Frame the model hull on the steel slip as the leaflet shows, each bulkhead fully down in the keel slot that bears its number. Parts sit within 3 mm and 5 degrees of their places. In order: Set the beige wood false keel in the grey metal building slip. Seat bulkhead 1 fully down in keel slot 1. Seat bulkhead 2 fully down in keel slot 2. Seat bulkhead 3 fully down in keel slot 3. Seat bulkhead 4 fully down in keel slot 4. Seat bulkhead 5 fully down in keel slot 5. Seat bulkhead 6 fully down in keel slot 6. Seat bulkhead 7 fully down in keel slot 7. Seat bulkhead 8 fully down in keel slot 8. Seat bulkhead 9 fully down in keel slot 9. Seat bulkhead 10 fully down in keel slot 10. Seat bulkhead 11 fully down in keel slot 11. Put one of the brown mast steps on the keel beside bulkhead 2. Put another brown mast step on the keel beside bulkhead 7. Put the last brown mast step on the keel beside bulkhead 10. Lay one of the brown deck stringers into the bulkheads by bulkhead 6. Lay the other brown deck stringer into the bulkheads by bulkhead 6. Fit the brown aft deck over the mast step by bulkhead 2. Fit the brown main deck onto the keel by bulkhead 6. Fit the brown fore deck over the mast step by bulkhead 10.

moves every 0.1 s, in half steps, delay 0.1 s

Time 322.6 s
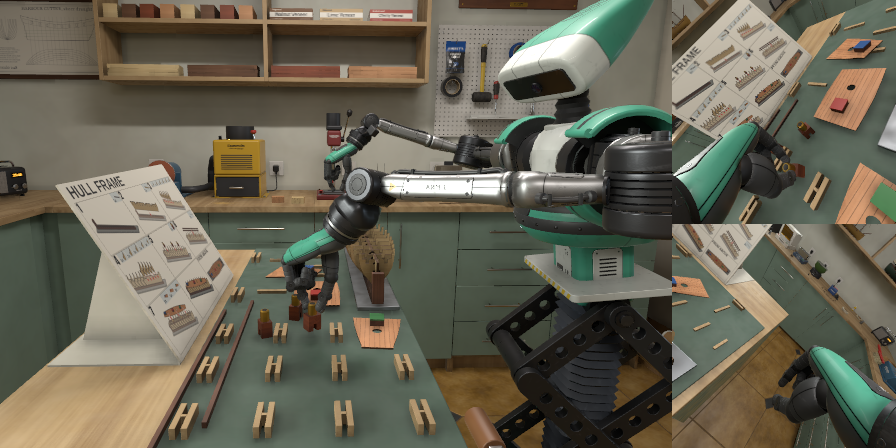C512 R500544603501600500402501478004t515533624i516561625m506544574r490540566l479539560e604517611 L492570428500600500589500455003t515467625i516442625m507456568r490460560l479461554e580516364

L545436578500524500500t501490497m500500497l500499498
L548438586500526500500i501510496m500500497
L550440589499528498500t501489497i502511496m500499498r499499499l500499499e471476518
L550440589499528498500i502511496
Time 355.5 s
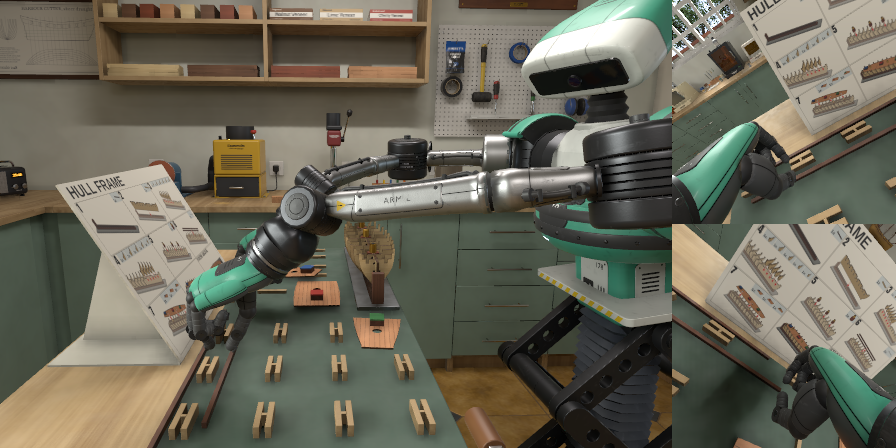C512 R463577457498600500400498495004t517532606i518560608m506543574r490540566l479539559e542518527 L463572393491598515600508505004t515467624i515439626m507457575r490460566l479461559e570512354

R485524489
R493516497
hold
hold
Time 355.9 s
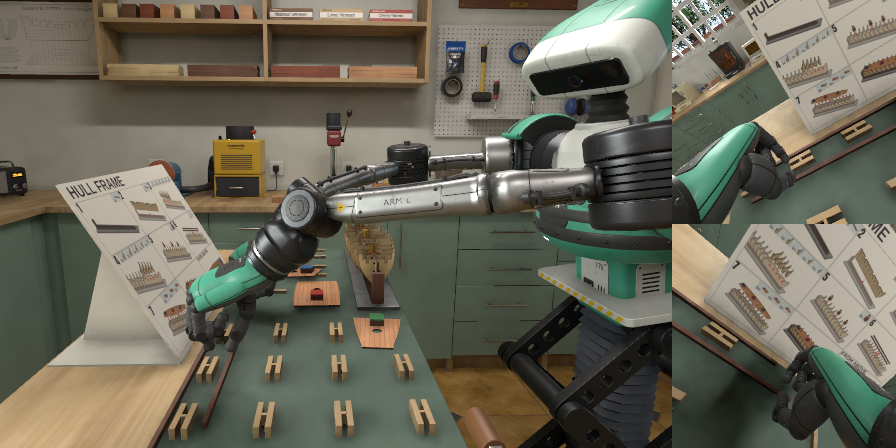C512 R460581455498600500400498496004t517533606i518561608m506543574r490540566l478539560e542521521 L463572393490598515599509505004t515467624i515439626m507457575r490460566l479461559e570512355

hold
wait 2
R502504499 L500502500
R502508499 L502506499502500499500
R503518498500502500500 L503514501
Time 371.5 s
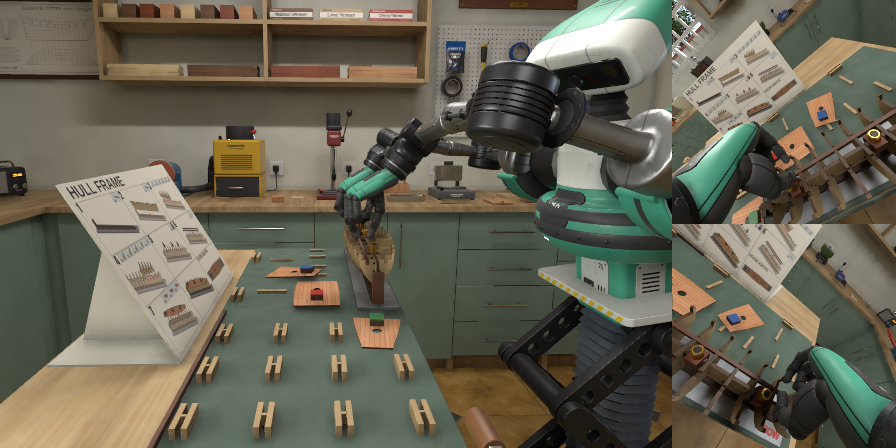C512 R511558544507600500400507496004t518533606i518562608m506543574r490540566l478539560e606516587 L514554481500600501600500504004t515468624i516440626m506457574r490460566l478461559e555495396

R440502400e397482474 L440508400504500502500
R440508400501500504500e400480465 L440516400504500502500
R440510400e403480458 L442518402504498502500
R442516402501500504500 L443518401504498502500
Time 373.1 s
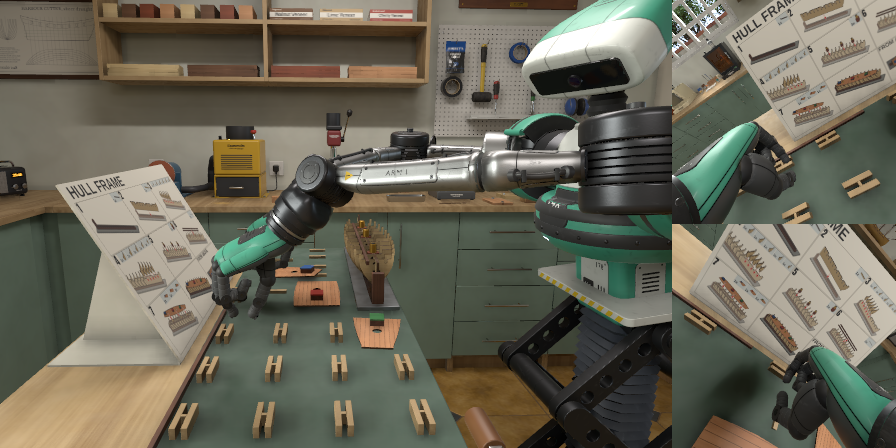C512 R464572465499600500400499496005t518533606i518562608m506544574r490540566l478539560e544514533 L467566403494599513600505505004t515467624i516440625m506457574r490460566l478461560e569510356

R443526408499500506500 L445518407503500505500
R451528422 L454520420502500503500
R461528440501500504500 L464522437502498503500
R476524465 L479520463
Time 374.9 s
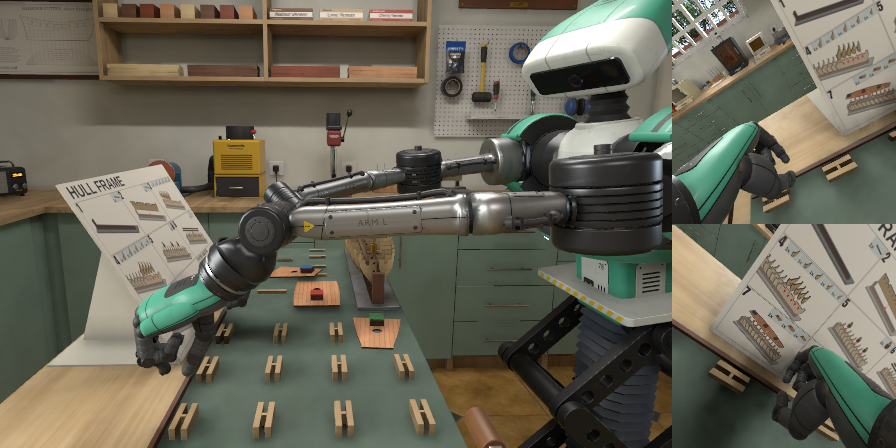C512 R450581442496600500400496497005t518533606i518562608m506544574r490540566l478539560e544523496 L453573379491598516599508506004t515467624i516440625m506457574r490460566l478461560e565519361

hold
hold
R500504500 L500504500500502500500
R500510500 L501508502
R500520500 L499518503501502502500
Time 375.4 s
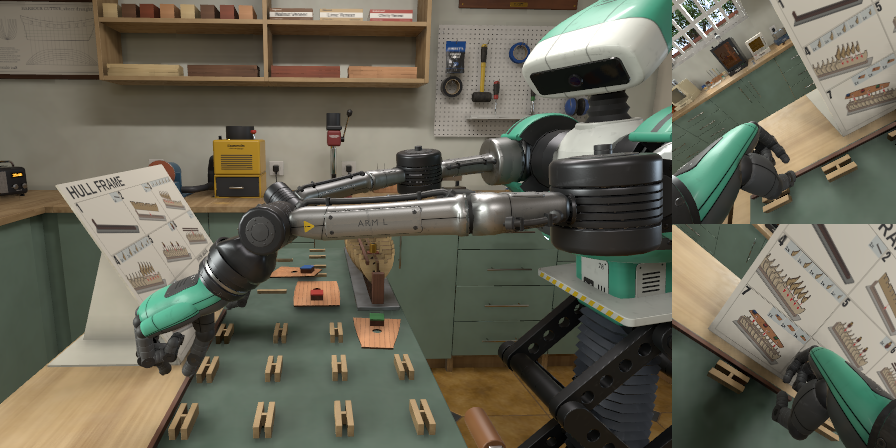C512 R450582442496600500400496497005t518533606i518562608m506544574r490540566l478539560e544523495 L453573380491598516600508505004t515467624i516440625m506457574r490460566l478461560e565519361

R500524500 L501524502e496504501
R500522500 L501524502
R500516500 L501514502
hold
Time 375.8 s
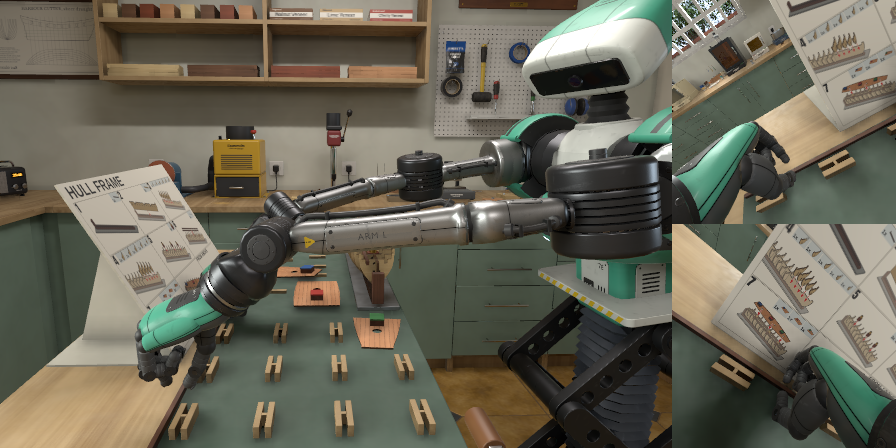C512 R450586442496600500400496497004t518533606i518562608m506544574r490540566l478539560e544525494 L453578380490598517599509505004t515467624i516440625m506457574r490460566l478461560e565520361

Ri500499499
R499502503
hold
Ri499500500
Rt499505500i500496500
hold
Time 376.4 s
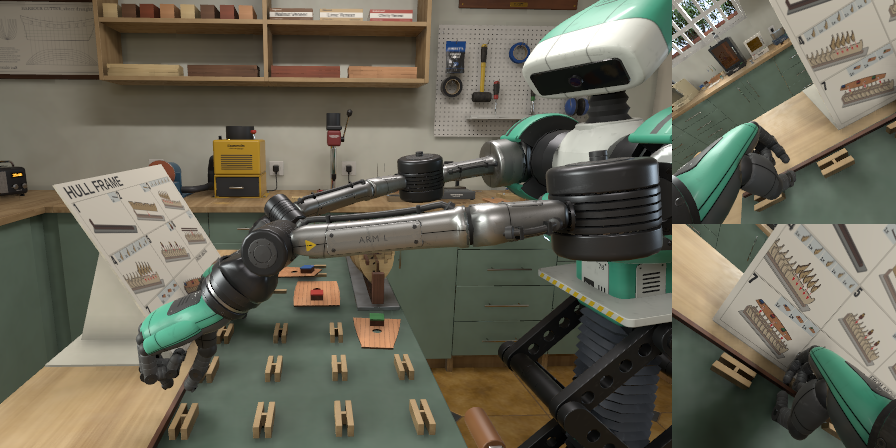C512 R450586442495600500400495497003t518534606i518560608m507543574r490540566l478539560e544526494 L453578380490598517599509505004t515467624i516440625m506457574r490460566l478461560e565521361

R500502500i501495500
Ri500496500
Ri500496500
Rt501498499i500499499m500500499
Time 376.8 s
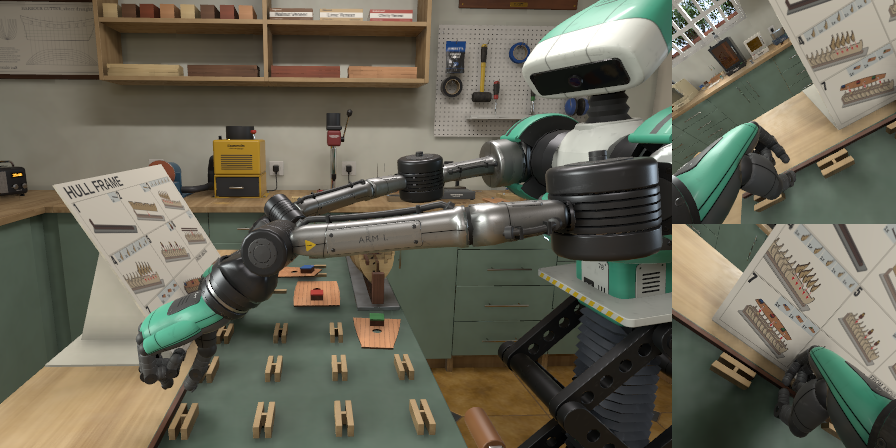C512 R450586442496600500400496497000t517537606i519556608m507543574r490540566l478539560e544526494 L453578380490598517599509505004t515467624i516440625m506457574r490460566l478461560e565521361

Rt501501498i501497498m500500497r500500498l501500498
Rt501503498i501496498r500500497
R502496499501500502500i500497499m500500497r500500497l501500497
R502492499503500501500t500504499i500496499m500500497r500500497
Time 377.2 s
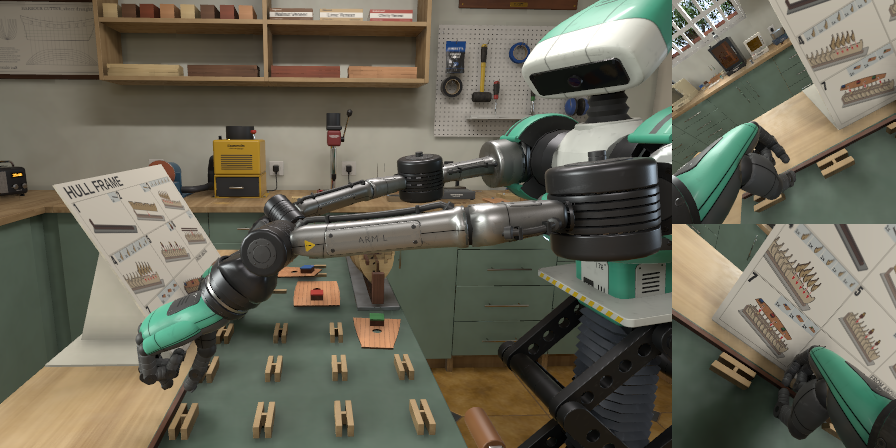C512 R450587442496600500400496497000t518537605i519554607m507544572r490540563l479539558e544526494 L453578380490598517599509505004t515467624i516440625m506457574r490460566l478461560e565521361

R501482497506500501500m500500497r500500497l501500498
R499470496508500502500t501505498m500500497r500500497l500500498
R501462497513500501500i501495498m500500497r500500497l500500498
R502458496514500500500m500500497l500500498
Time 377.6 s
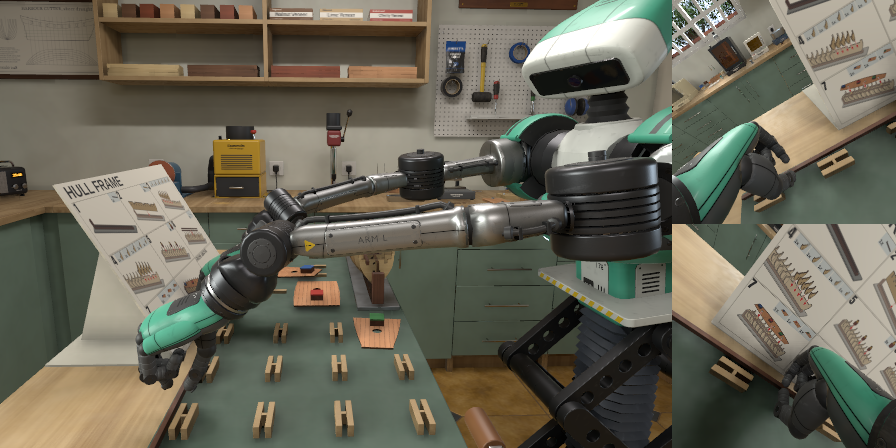C512 R450583442495600505400495497000t518537606i519554608m507544568r490540560l479540555e545525493 L453578380490598517599509505004t515467624i516440625m506457574r490460566l478461560e565521361

R502458496514500500500t500505498m500500497r500501498l500501498
R501458494513500501500
R501464494510500500500m500501498r500501498l500501498
R502476496507500500500
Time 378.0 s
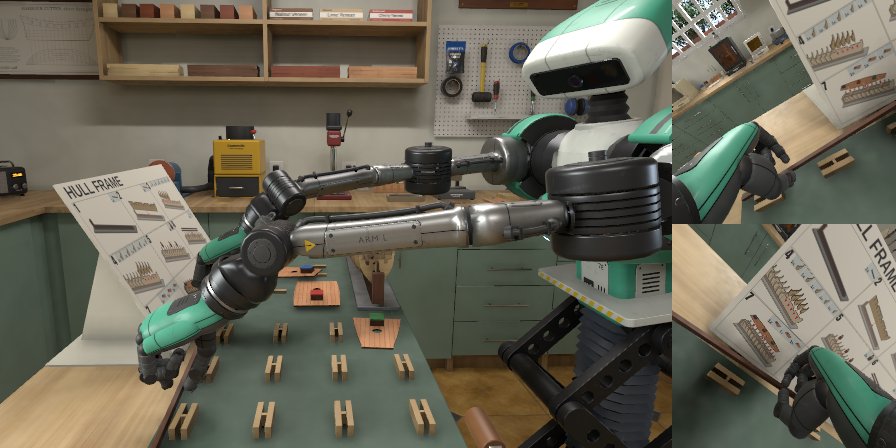C512 R450575441494599514400495496000t518537606i519554608m507544564r490541558l479540553e547521486 L453578380490598517599509505004t515467624i516440625m506457574r490460566l478461560e565521361

R502486499504500499500
Ri501495497m500501499r499502499l500501499
hold
hold
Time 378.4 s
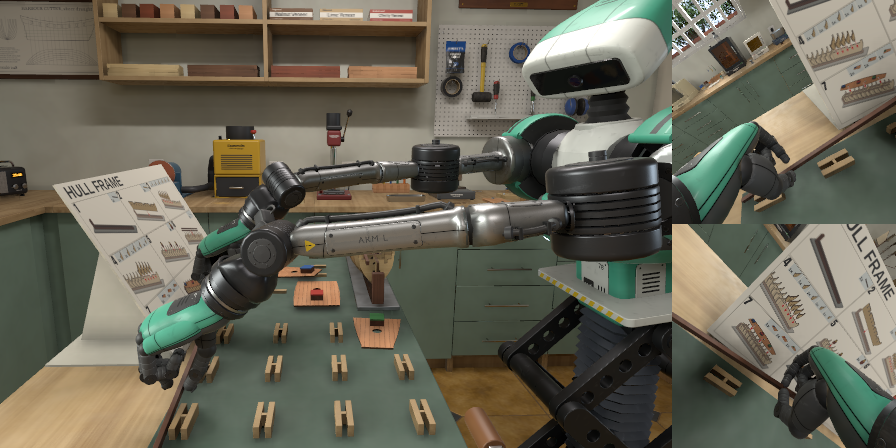C512 R450572441495599516400495496000t517537606i519554608m507545563r490542556l478542551e549520480 L453578380490598517599509505004t515467624i516440625m506457574r490460566l478461560e565521361

Lt500497500i500501500
Lt500495500i500503500
Lt500495500
Lt500495500i500504500
Lt500495500i500504500
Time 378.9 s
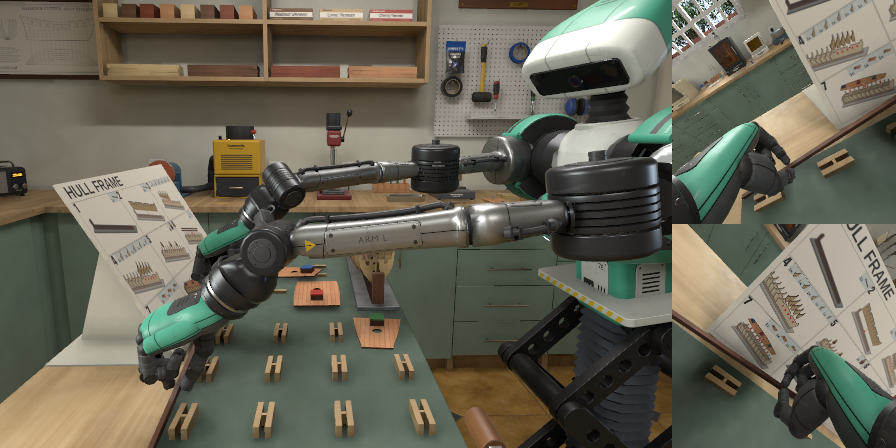C512 R450572441495599516400495496000t517537606i519554608m507546563r490543556l478542551e549520480 L453578380490598517599509505000t515463624i516443625m506457574r490460566l478461560e565521361

Lt500500499i500502501
Lt500496498i500503498r500500499l501500499
L500500500t501492497i502507497m500500497r500500497l501500497
Lt501489497i502508496
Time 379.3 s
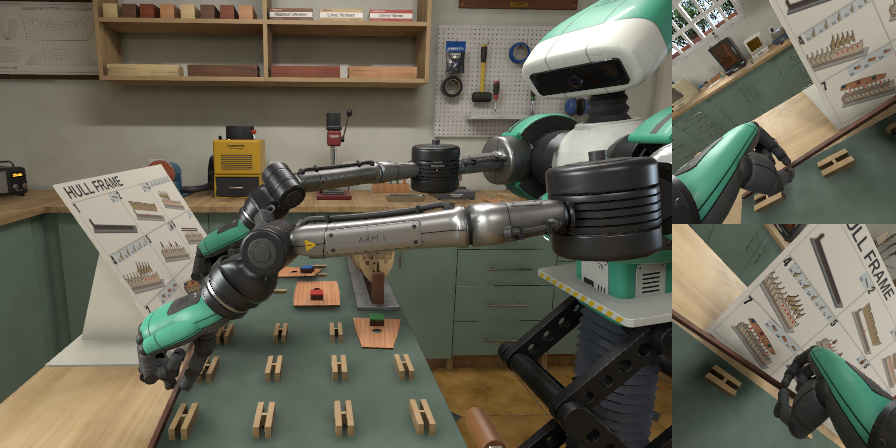C512 R450572441495599516400495496000t517537606i519554608m507546563r490543556l478542551e549520480 L453578380490598517599509505000t515462624i516444625m506457574r490460566l479461559e565521361

R500494500 L500494500t501491497m500500497r500500497l501500497
R500488500 L500488500i501509497m500500497r500500497
R502484499 L500482500m500500497r500500497l500500498
R503484501 L501484502m500500497r500500497l500500498
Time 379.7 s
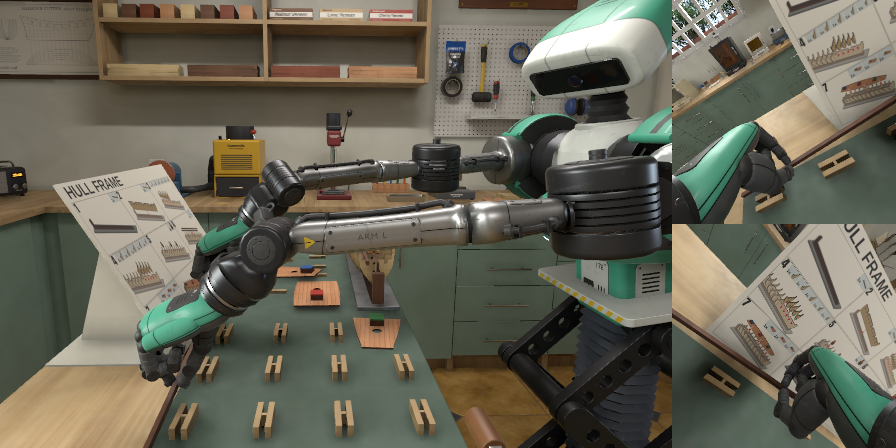C512 R450571441495599516400495496000t517537606i519554608m507546563r490543556l478542551e549519480 L453577380490598517599509505000t515460624i517444625m506457570r490460562l479461556e565520361

L501488502
Lm500500497r500499497l500499498
R500500500
Lm500500497l500499498
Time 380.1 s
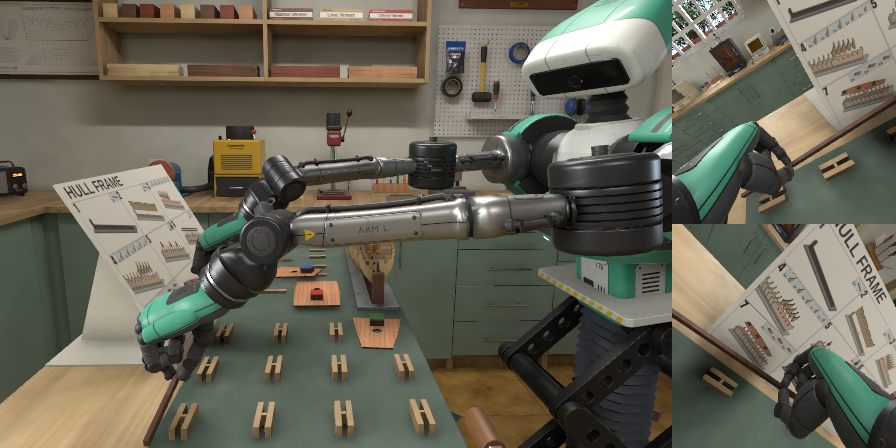C512 R450569441495599516400495496000t517537606i519554608m507546563r490543556l478542551e548518482 L453575380490598517599509505000t515461624i516444625m506456566r491459558l479460553e565519361

Lr499499498
hold
R501494502 L502496503m500499498r500499499l500499499
R503488505 L505488507
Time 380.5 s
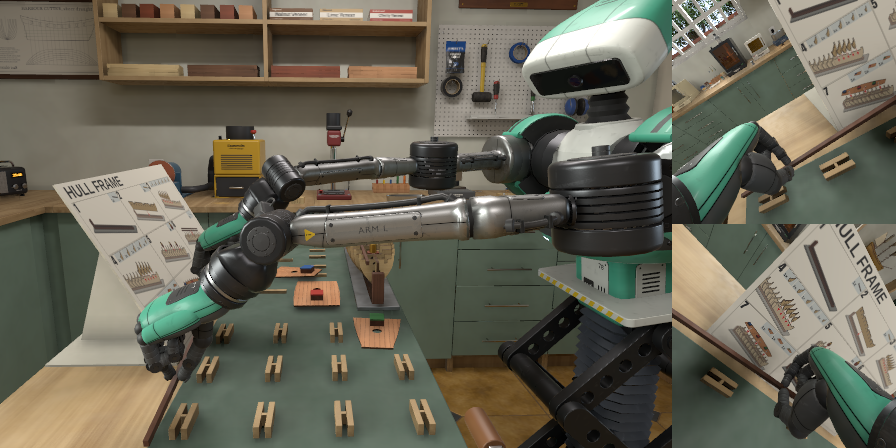C512 R450569441495599516400495496000t517537606i519554608m507546563r490543556l478542551e548518482 L453575380490598517599509505000t515461624i516444625m506456564r490458556l478459551e565519361

R511482516 L511480516m500499499r500498499
R521478534498500501500 L521474534
R531476552 L533474550497500499500
R545480571497500499500 L545474571
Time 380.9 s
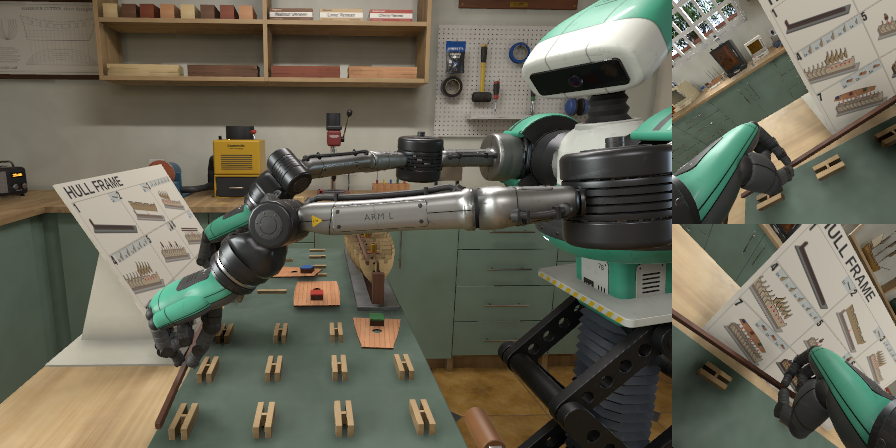C512 R453566445494598516400494496000t517537606i519554608m507546563r490543556l478542551e544516494 L456572384490598517599509505000t515461624i516444625m506455563r490457556l478458551e567517359

R558484587496500498500 L558478587497500499500
R564486596494500499500e509482650 L563478595497500499500e516470484
R566486598494498499500e523482638 L563478598496500498500e507470493
R564486599496498498500 L563478598496500498500e501474502
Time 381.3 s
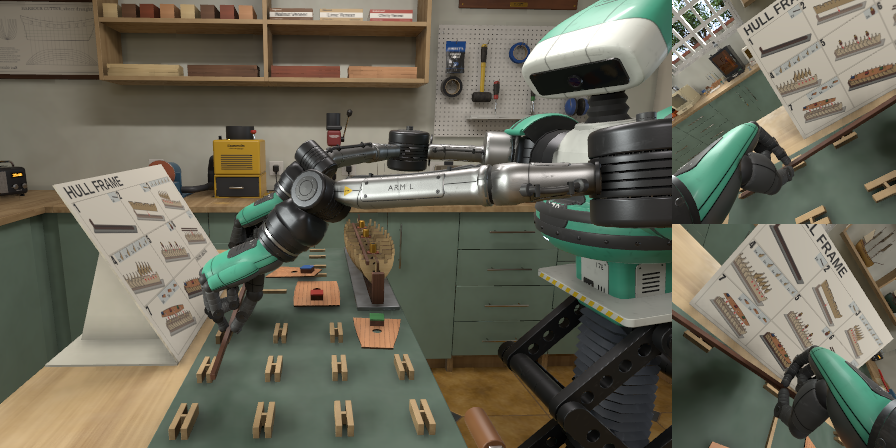C512 R463563462493599513400493496000t517537606i519554608m507546563r490543556l478542551e542513523 L467567401490598514599510505000t515461624i516444625m506455563r490457556l478458551e571512354

R563490598495500496500 L564482599496500498500e496478508
R562486596 L563480598496500501500
R563488598496500498500 L563480598
R563488598496498498500 L564478599496500498500
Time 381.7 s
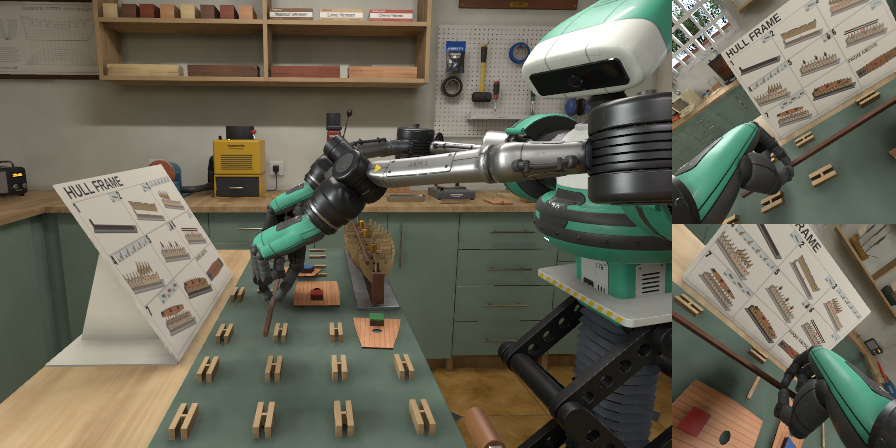C512 R477560484493599510400494496000t517537606i519554608m507546563r490543556l478542551e552511552 L481563422489599511599510505000t515461624i516444625m506455563r490457556l478458551e570507356

R563488598496498498500 L564478599496500498500e478478532
R563486598496498498500 L564478599494500499500e474472543
R563488598496500498500 L563480598
R563488598496500498500 L564480599496500498500
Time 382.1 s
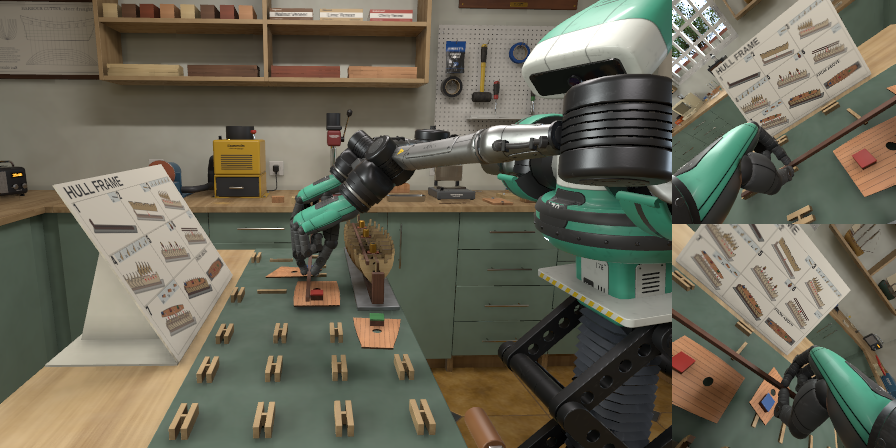C512 R488558501493600507400494495000t517537606i519554608m507546563r490543556l478542551e564512567 L492559439489599508599510505000t515461624i516444625m506455563r490457556l478458551e566503361

R562488596 L564480599496500498500
R562488596496498498500 L564480599494500499500e470474569
R562488596 L564480599t502492498e472474578
R563490598494498499500 L564482599496500501500e473474584
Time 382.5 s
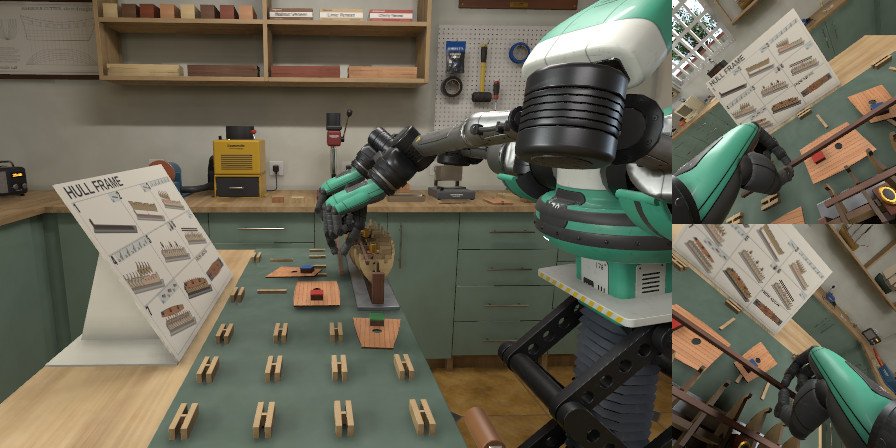C512 R500556520494600505400494495000t517537606i519554608m507546563r490543556l478542551e584514580 L505555458490599505599510505000t515461624i516444625m506455563r490457556l478458551e560499372

R563494598 L564486599494500499500
R563498598496500501500 L564490599
R559506593497500499500 L562496596497500499500
R553516580496500498500e596520502 L554508582497500499500
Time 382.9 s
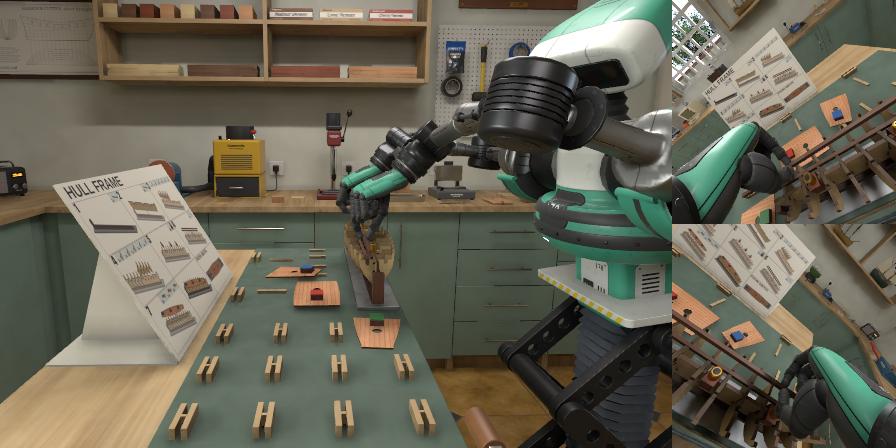C512 R512555539493600502400493495000t517537606i519554608m507546563r490543556l478542551e608516587 L518553477490599502599510505000t515461624i516444625m506455563r490457556l478458551e556495389

R541522562e574516495 L542516564
R523526537 L525524539
R513528518 L511528519
R502522503 L502522506500500500500
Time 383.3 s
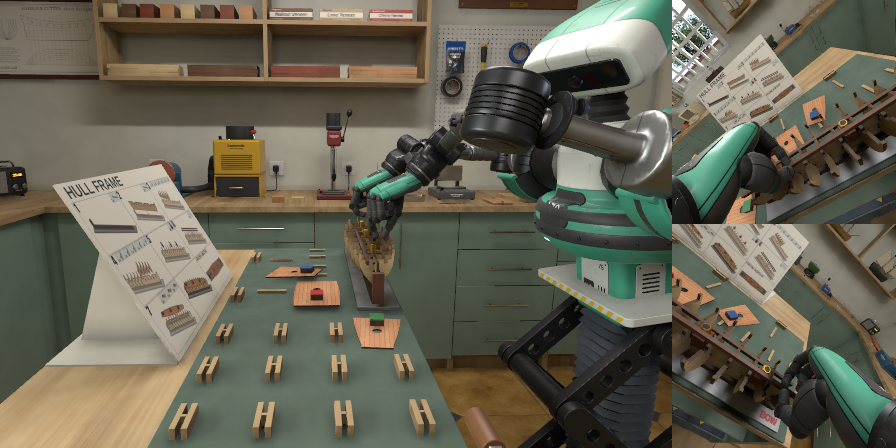C512 R520560550494600500400494495000t517537606i519554608m507546563r490543556l478542551e624519586 L525556488490599500599510505000t515461624i516444625m506455563r490457556l478458551e554496403

R500514500500498500500 L500514500
R499506498
hold
hold
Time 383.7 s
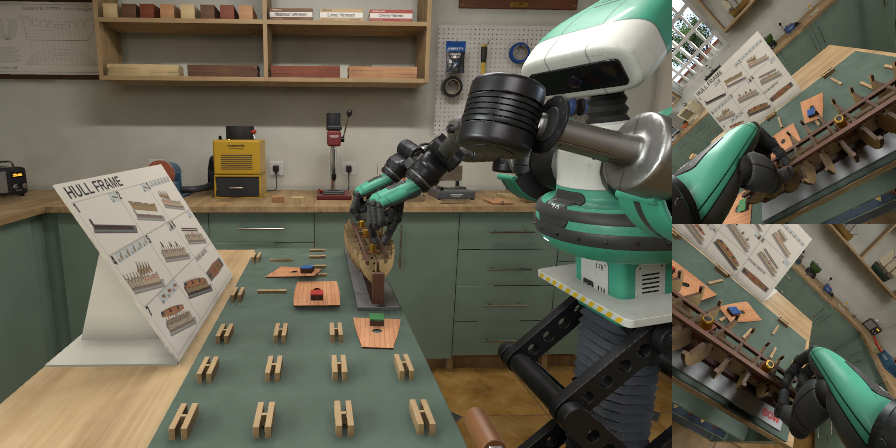C512 R520562551494600500400494494000t517537606i519554608m507546563r490543556l478542551e625519586 L525559488490599500599510505000t515461624i516444625m506455563r490457556l478458551e554498404

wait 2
R500502500500502507500 L501502502499500506500e503492508
R503504501499502513500 L503504501499502513500
R504508499499500513500 L504508502499502513500
R503510498500500510500 L503512501500500510500
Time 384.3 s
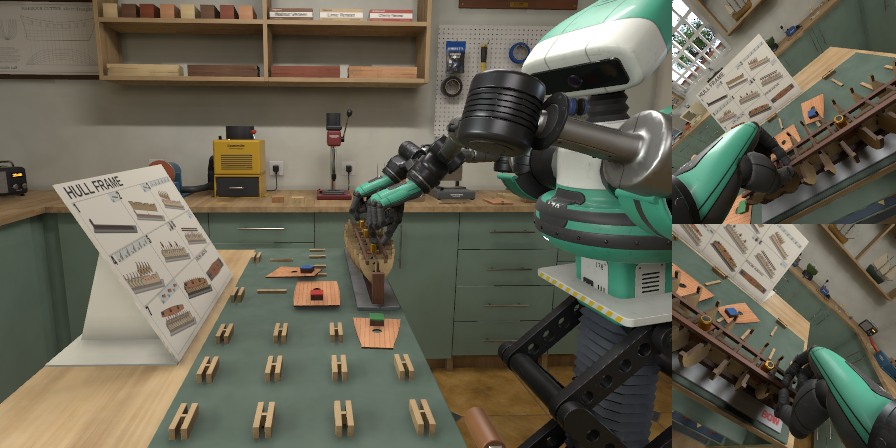C512 R520563551489599499401489495000t517537606i519554608m507546563r490543556l478542551e628519586 L525559488485599500599515504000t515461624i516444625m506455563r490457556l478458551e554496405

R502508499t502505498 L500510500
R500508500 L500508500
hold
hold
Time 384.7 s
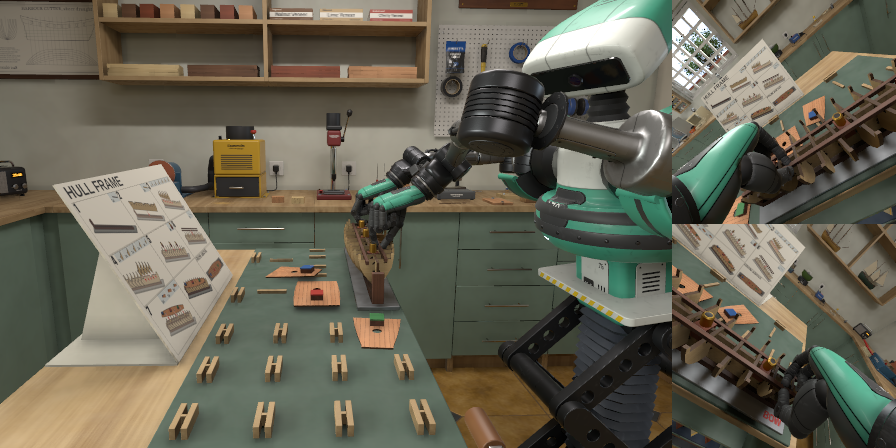C512 R520565551486599499401486495000t518537606i519554608m507546563r490543556l478542551e630519585 L525561488482598500598518505000t515461624i516444625m506455563r490457556l478458551e554497406

hold
hold
Lt503492497
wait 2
L500498500t501496499i500505498
L500496500t499500500i500499500
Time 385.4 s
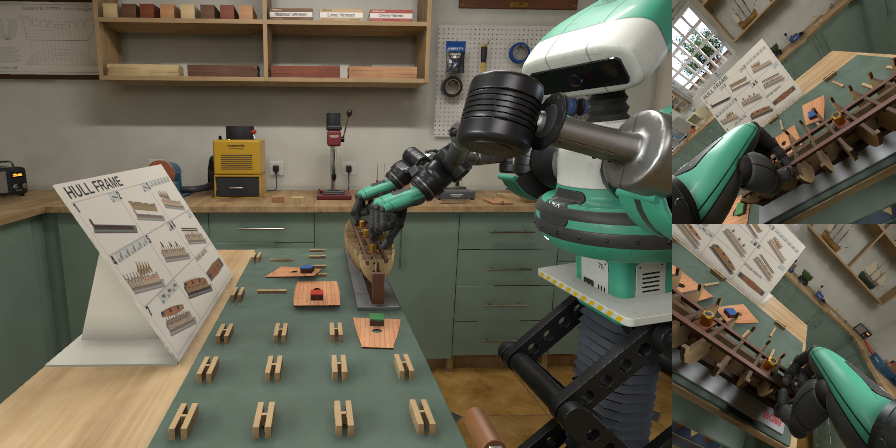C512 R520565551486599499401486495000t518537606i519554608m507546563r490543556l478542551e630519585 L525561488482598500598518505000t516461624i516444625m506455563r490457556l478458551e554497406

L500490500501500497500t500501500
L497482499498502494500t500501500i500499500
L494478499497502492500t501502500i500498500
L491478497t501502500
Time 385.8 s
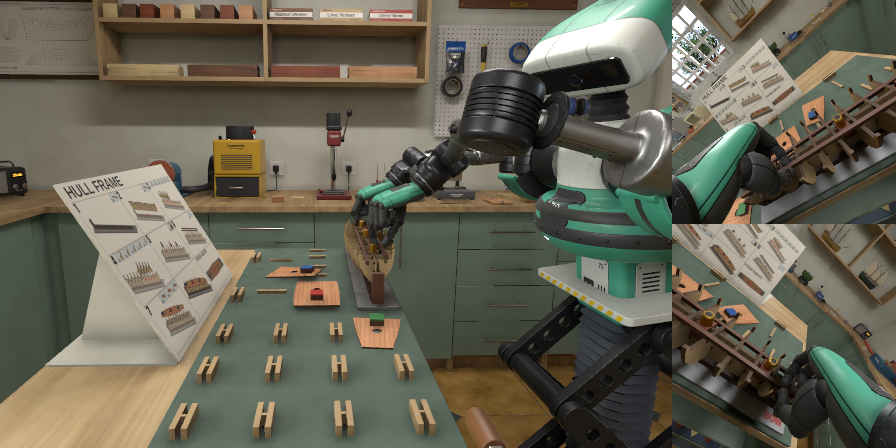C512 R520565551486599499401486495000t518537606i519554608m507546563r490543556l478542551e629519585 L525559488484599499599516504000t515463624i516442625m506455563r490457556l478458551e554497405

L488488496498500501500t500503500m500500501
L483498497500500507500m500501505r500502504l500501504
L487508499500500507500i499499500m500501504l500501503
L493514500t500501500m500501507r500502506l501502506
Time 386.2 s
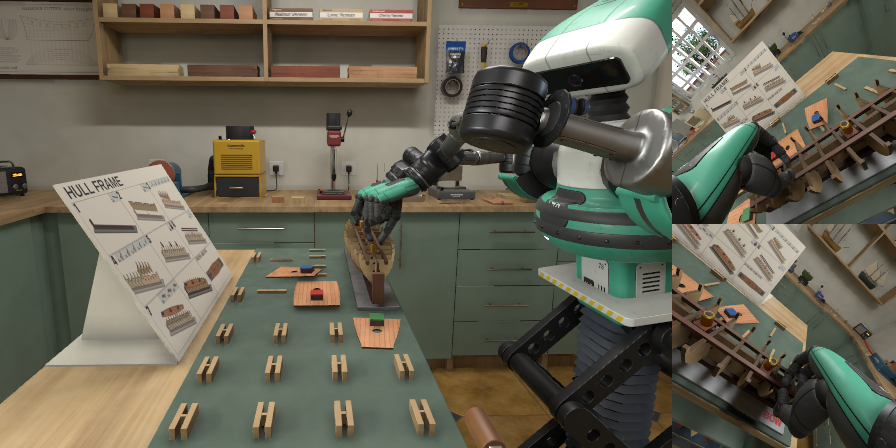C512 R520565551486599499401486495000t518537606i519554608m507546563r490543556l478542551e629519585 L522557488483598499598517503002t515466624i516441625m506456566r490458558l478459553e554496405

L497516499499500503500m500500504l500501503
L499512498m500499504r500500504l500500503
L502508499m500500502r500500502l500500502
Lm500500502r500500502
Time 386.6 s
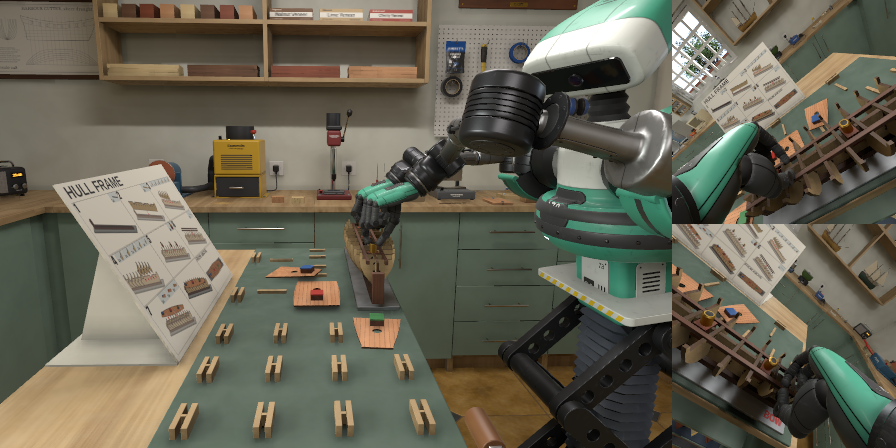C512 R520565551486599499401486495000t518537606i519554608m507546563r490543556l478542551e629519585 L522559488481598499598519503003t515466624i516440625m506456572r490459564l478460558e554497405

Lt500502501m500500502r500500502
Ll501500501
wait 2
R499498498t500502499i500497498 Lt500503501
R499496498t500499500i500499500
R500490500499500496500i500501500e496506501
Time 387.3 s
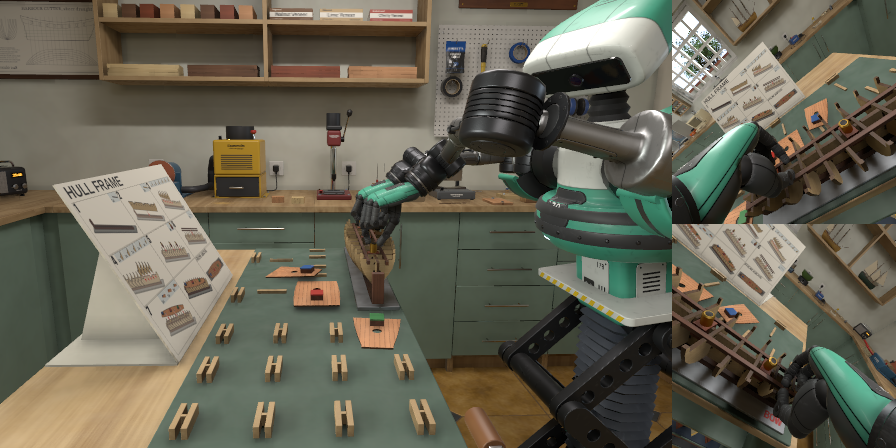C512 R520565551486599499401486495000t518537606i519554608m507546563r490543556l478542551e629519585 L522559488481598499598519503003t515466624i516440625m507456573r490459566l479461559e554497405

R501484502500502493500t500498500i500503500 Le501494502
R497482499500502493500t500497500i500504500m500500501
R493482500499502496500t500497500i499506500m500499505r500497503l500499501
R486490500498502501500t500499500m500499506r500498506l501498505 Lt500502500
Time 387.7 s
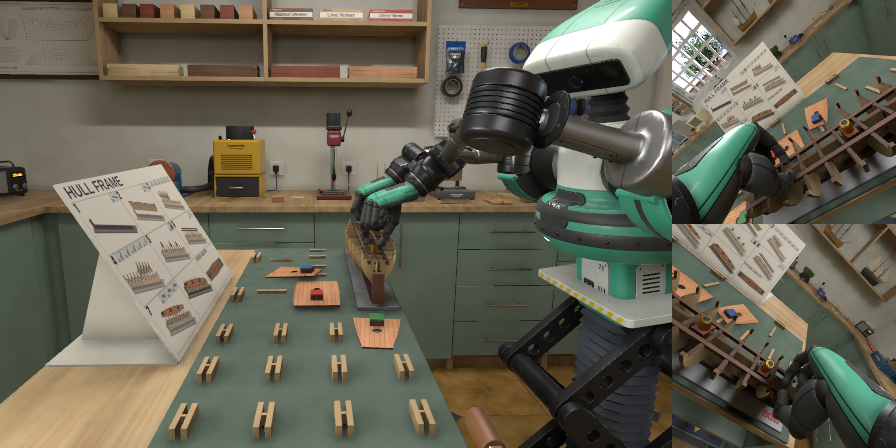C512 R520562551489599499401489496001t518535606i519556608m507546563r490543556l478542551e628520586 L522559488481598499598519503004t515467625i516440625m507456573r490459566l479461559e554496405

R480500499500500507500m500500506r500499505l500499504
R484510499500500507500m499500506r500500503l500500504 Lt500502500
R493516500m500500502r500500502l501499504
R498516501m500500502r500500502
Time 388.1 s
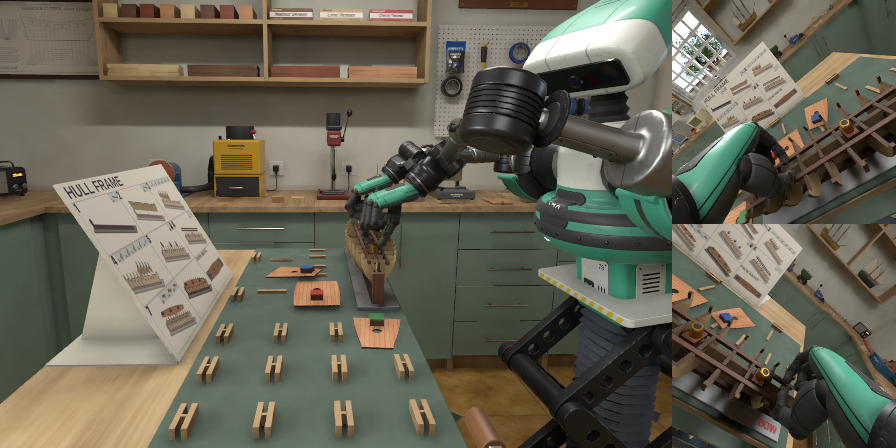C512 R517562550486599499401486496004t518534606i518561608m506544571r490540562l478540556e626519586 L522559488481598499598519504004t515467624i516440625m507456573r490459566l479461559e554496405

R498512501m500500502r500500502l501499503
Rm500499503r500500502
Rr500500502
hold
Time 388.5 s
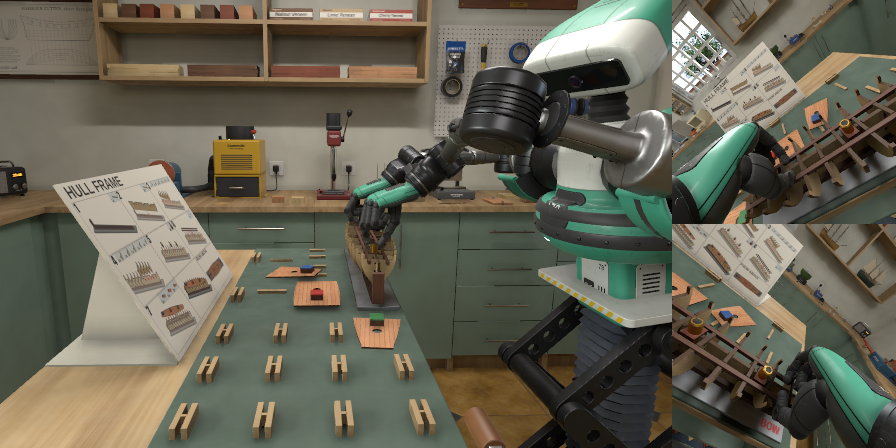C512 R517564551486599499401486497004t518534606i518561608m506544574r490540565l479539560e626519586 L522559488481598499598519504004t515467624i516440625m507456573r490459566l479461559e554496405

Rt499500501r500500501
Lt500501500
hold
Lt500501501
Rt500499500
Lt500501501
hold
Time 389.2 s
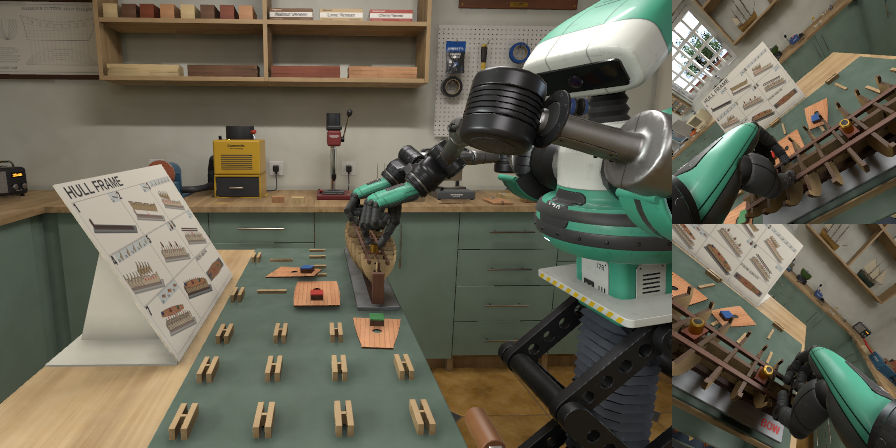C512 R517564551486599499401486497003t517534606i518561608m507543574r490540566l479539560e626519586 L522559488481598499598519504004t515467625i516440625m507456573r490459566l479461559e554496405

Rt500499501
R500498500 L496500498
R500492500 L497492495501500497500
R498478501 L497478485500500493500
R499460498 L497464471500500486500t500499500
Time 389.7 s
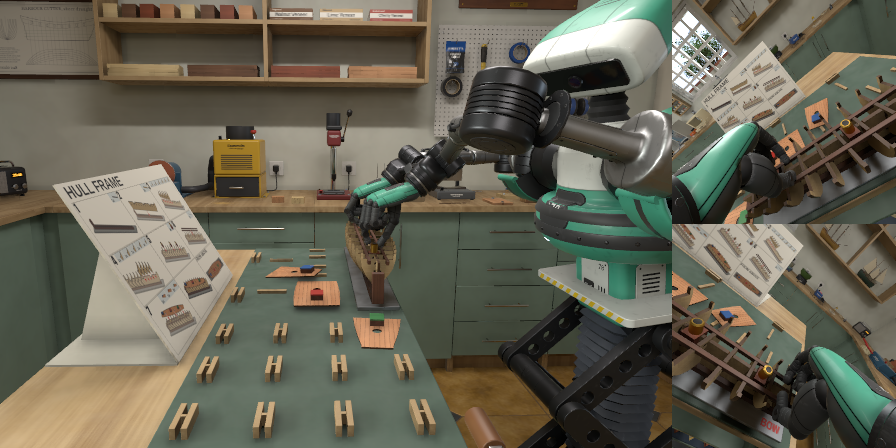C512 R517564551486599499401486497004t518533607i518561608m507543574r490540566l479539560e626519586 L522559487482598499598518503005t515468625i516440625m507456573r490459566l479461559e554496405

R501446497 L496462452501500477500t500499499
R501442497t500500499 L493472437503500469500m500500501r500501500
R500450500 L491486428502500464500e508504427
R500464500e494506502 L489496425501500463500
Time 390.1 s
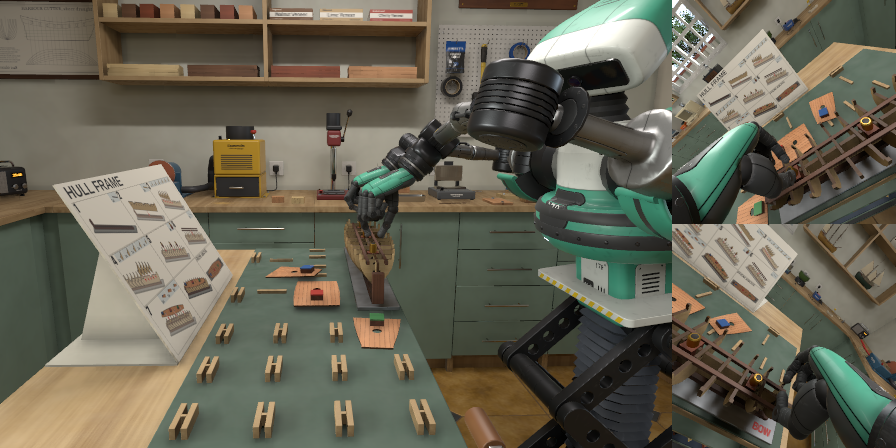C512 R517553551486599499401486497004t517533607i518561608m507543574r490540566l479539560e625519586 L521552477499600500600501504004t516467624i516440625m507456574r490460566l479461559e555496391

R500478500 L489506428501500463500
L491516431502500464500
L492524442502500472500
L495534457501500480500
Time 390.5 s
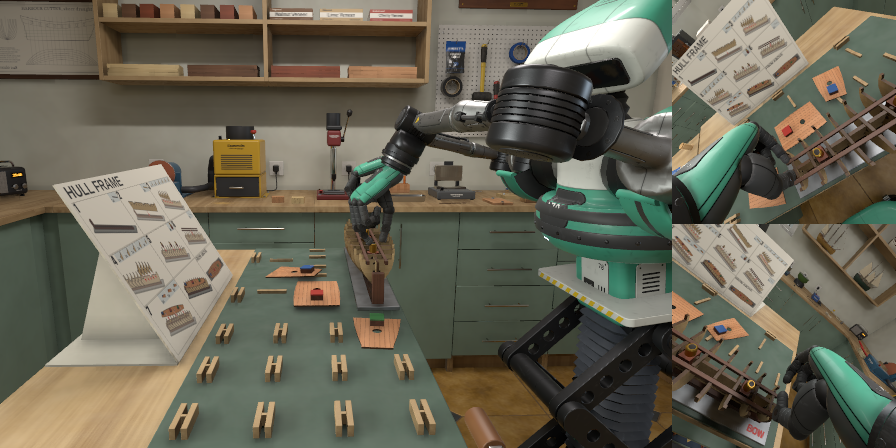C512 R517549551486599499401486497004t517533606i518561608m507543574r490540566l479539560e624520586 L520553465521598501598479504004t516467624i516440625m507456574r490460566l479461559e557499382

L497536475501500487500
L498528490
L499516498499500498500
hold
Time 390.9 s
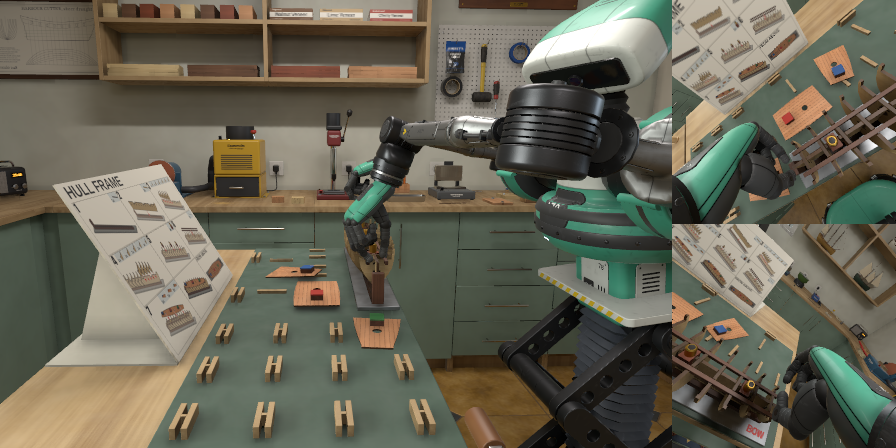C512 R517549551486599499401486497004t517533606i518561608m507543574r490540566l479539560e624520586 L520559459531595502595469503004t516467624i516440625m507456574r490460566l479461559e557503377

hold
hold
L502500499
hold
hold
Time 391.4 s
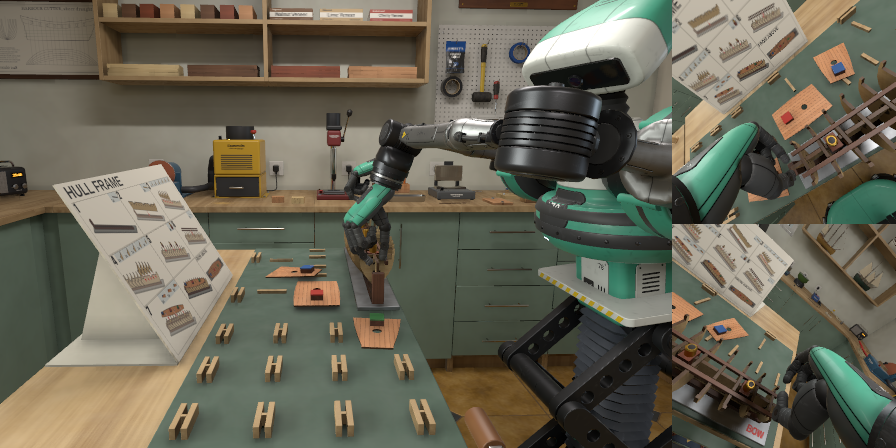C512 R517549551486599499401486497004t517533606i518561608m507543574r490540566l479539560e624520586 L520560459531595501595469503004t516467624i516440625m507456574r490460566l479461559e557503378

hold
L498500501
L499500503
L499500506
L499500506
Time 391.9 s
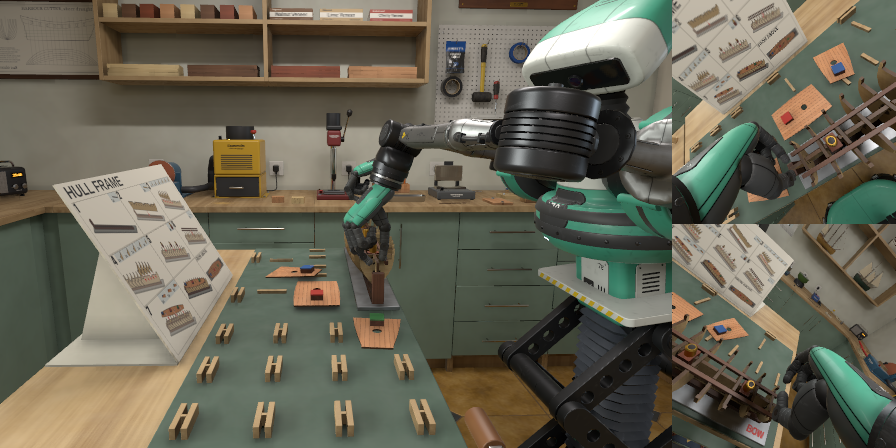C512 R517549551486599499401486497004t517533606i518561608m507543574r490540566l479539560e624520586 L520560459531595501595469503004t516467624i516440625m507456574r490460566l479461559e557504378

L499498506
L501498504
L499500503
hold
